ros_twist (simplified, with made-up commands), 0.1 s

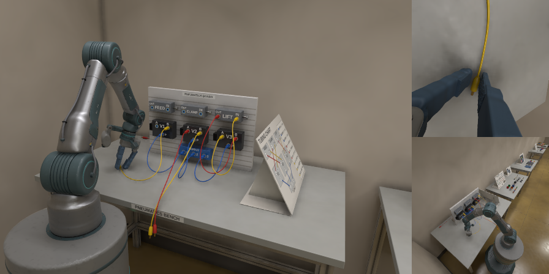R 455 217 14, -27 19 -94, -76 56 33, 18. Base. Camera -523 -722 593, 85 43 -31, 46 -89 3

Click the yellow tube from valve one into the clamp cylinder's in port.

twist: {linear: {x: 0.000, y: 0.000, z: 0.000}, angular: {x: -0.01, y: -0.03, z: 0.00}}
gripper: {position: 0.007}
cmd_vel: {linear: {x: 0.000, y: 0.000}, angular: {z: 0.00}}
